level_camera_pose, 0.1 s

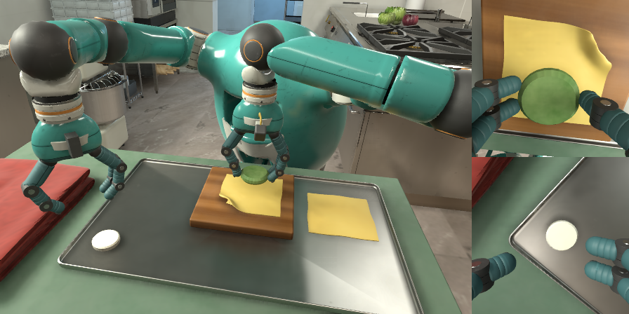R -236 333 424, 1 100 -1, 79 0 61, 57, tips 0 -37 135, 12 37 137, -12 37 137. L 45 346 545, 0 100 0, -100 0 6, 51, tips 0 34 146, 12 -33 146, -12 -35 147. Camera 427, 1 50 87, 100 -2 0
R441583356501600499579500561057t500500500i500500500m500500500 L511586386500600500400500506051t500500500i500500500m500500500

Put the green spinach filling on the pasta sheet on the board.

Rm500499500 L511586386500600500400500506036t500495499i500502501m500503500
